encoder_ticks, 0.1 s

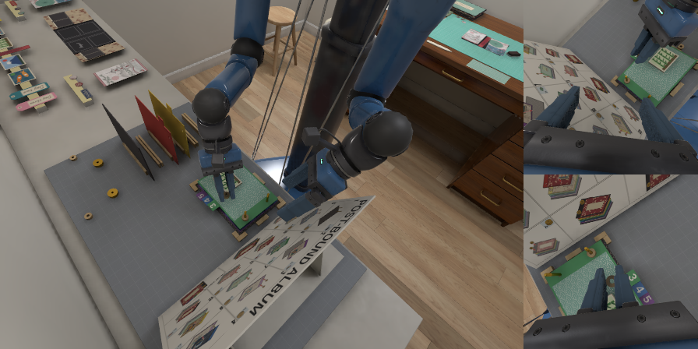R joints -35 9 98 15 -82 149, 459 116 92, 20 45 -87, 92 -39 1, 17. L joints 30 -15 139 34 -99 104, 399 254 198, 56 -32 -76, -76 -56 -32, 94. Torso joints 717. Base. Camera 651 390 670, -43 -37 -82, -74 67 8
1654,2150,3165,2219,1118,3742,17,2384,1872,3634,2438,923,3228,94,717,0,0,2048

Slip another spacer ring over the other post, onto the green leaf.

1583,2122,3210,2210,1106,3765,8,2383,1872,3634,2437,923,3229,94,717,0,0,2048
